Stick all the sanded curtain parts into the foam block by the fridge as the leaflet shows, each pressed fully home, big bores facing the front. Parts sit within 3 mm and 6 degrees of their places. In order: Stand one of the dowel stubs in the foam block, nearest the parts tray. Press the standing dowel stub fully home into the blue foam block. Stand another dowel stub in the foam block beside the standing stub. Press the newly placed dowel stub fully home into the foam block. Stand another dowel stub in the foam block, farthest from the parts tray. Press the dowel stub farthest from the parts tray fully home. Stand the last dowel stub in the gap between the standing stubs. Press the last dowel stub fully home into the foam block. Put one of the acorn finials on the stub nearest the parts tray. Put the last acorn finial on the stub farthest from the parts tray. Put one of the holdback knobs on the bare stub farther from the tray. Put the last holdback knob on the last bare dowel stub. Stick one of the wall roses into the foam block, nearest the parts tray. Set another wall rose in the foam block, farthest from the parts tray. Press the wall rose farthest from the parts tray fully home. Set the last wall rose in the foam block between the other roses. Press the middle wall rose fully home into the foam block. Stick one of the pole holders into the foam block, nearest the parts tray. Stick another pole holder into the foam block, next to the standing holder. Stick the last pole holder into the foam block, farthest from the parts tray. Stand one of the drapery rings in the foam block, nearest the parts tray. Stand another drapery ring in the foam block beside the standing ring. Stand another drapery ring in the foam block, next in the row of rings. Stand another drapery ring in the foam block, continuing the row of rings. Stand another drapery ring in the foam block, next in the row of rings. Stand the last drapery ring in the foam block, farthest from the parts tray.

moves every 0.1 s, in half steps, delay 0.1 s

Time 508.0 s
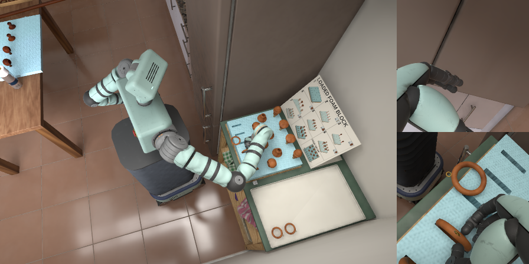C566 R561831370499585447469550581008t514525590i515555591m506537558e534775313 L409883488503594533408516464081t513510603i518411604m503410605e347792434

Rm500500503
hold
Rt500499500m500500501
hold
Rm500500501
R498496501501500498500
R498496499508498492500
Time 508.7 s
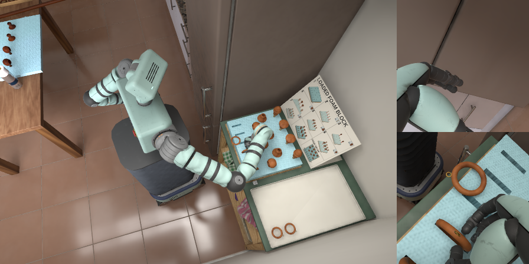C566 R561831370499585447469550581010t514523590i514556591m506537562e534775313 L409883488503594533408516464081t513510603i518411604m503410605e347792434

R497494497515498486500
R497494497511500489500
hold
hold
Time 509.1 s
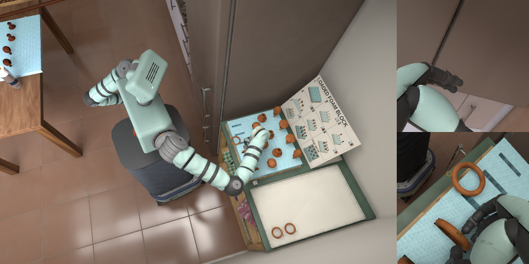C566 R561830370506588454472546584010t514523590i514556591m506536562e532776309 L409883488503594533408516464081t513510603i518411604m503410605e347792434

R500498500500500500500
Rt500503500i500497500
Rt501505500i501495500
hold
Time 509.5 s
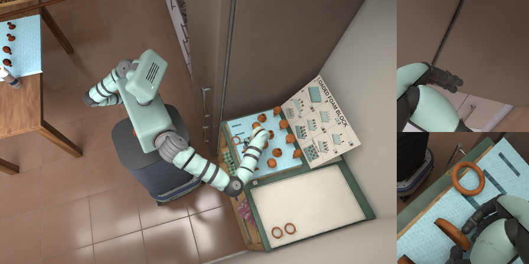C566 R561830370506589454473546585010t514524590i514555591m506536562e531776308 L409883488503594533408516464081t513510603i518411604m503410605e347792434

Rt500503500i500495500
Ri500495500
Rt500501500i501495500
Rt500502500i500501500
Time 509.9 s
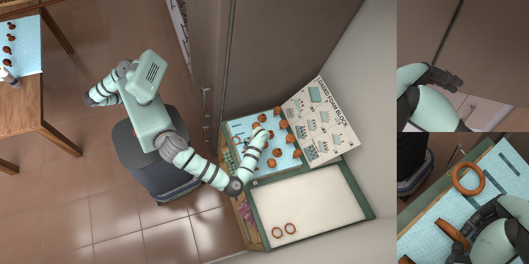C566 R561830369506589454473546585002t515528590i515549592m506536562e531776308 L409883488503594533408516464081t513510603i518411604m503410605e347792434

Rt500503500i500501500
Rt500500499i500498499
Rt501501499i501494498m500500498
R498498501i501495498m500500497
